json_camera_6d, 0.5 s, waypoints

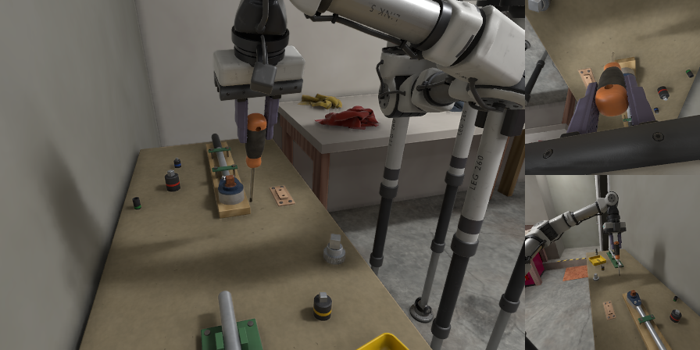R -11 -66 502, -6 72 69, -96 15 -24, 30. Camera 392, -4 -90 -44
{"arm": {"position": [-0.011, -0.066, 0.502], "rotation": [0.277, 0.680, -0.679, -0.959, 0.154, -0.238], "gripper": 0.030}}

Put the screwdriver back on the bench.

{"arm": {"position": [0.002, 0.027, 0.518], "rotation": [0.296, 0.731, -0.614, -0.951, 0.163, -0.263], "gripper": 0.027}}
